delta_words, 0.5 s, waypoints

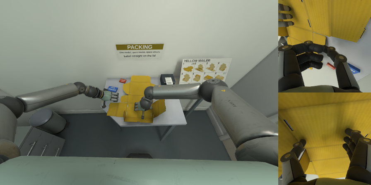R 32 739 400, -5 94 34, -100 -6 4, 102, tips 0 -61 145, 23 59 147, 0 59 147, -23 59 147. L -192 705 467, 54 80 27, -84 50 21, 0, tips 0 -1 145, 23 -11 109, 0 -11 108, -23 -11 108. Base. Head 1 53. Camera 1564, 0 80 61, 100 0 0

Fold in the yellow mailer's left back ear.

R right 1 down 13 near 1 tipaway 0 close 3t500504501i500500501m500500500r500500500 L right 16 down 34 away 50 tipleft 3t500500500i500500501m500500500r500500500 B500500500
